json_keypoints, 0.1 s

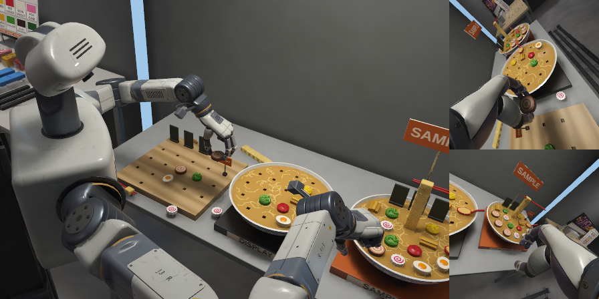R 580 -329 229, 21 2 -98, 97 9 21, 35, tips 15 22 125, 24 71 125, 7 71 125, -10 40 66, -22 39 60. L 482 180 171, 0 0 -100, -70 72 0, 35, tips 15 -20 124, 24 -70 126, 6 -70 125, -10 -43 56, -22 -42 51. Base. Camera 44 -757 888, 36 74 -56, 91 -42 3
{"right": {"points": [555.0, -330.8, 346.2, 553.6, -331.1, 223.1, 606.9, -326.2, 234.7], "thumb": [15.1, 21.5, 124.5], "index": [24.3, 71.5, 125.3], "middle": [6.9, 71.1, 124.8], "ring": [-10.1, 40.3, 65.8], "little": [-21.5, 39.4, 59.6]}, "left": {"points": [481.4, 179.9, 290.9, 462.5, 200.1, 171.0, 500.6, 160.7, 170.8], "thumb": [15.3, -19.8, 124.2], "index": [24.4, -69.9, 125.6], "middle": [6.5, -69.5, 125.0], "ring": [-10.0, -43.3, 55.7], "little": [-21.8, -41.7, 51.0]}, "base": [0.0, 0.0, 0.000]}

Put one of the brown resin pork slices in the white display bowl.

{"right": {"points": [554.7, -331.1, 346.1, 553.4, -331.3, 223.0, 606.8, -326.3, 234.7], "thumb": [15.1, 21.3, 124.6], "index": [24.3, 70.9, 125.3], "middle": [6.9, 70.6, 124.9], "ring": [-10.1, 40.2, 65.5], "little": [-21.1, 39.5, 59.1]}, "left": {"points": [495.2, 126.1, 281.5, 482.6, 142.1, 161.6, 507.9, 110.8, 161.5], "thumb": [18.3, -44.0, 118.2], "index": [22.4, -56.2, 121.8], "middle": [6.1, -60.2, 122.0], "ring": [-10.1, -43.6, 55.5], "little": [-21.4, -41.7, 51.1]}}
